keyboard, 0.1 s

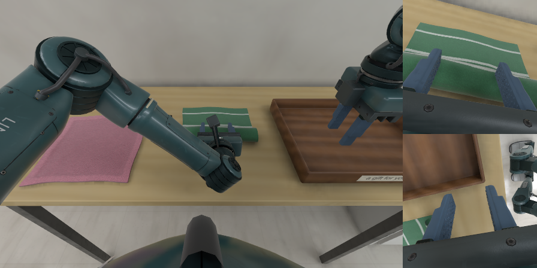R 299 276 288, 0 100 -1, -1 -1 -100, 40. L 46 381 416, 1 26 97, 100 0 -1, 70. Base. Head 0 45. Camera 444, 0 70 71, 100 0 0

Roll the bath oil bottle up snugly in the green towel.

L> f4 w5
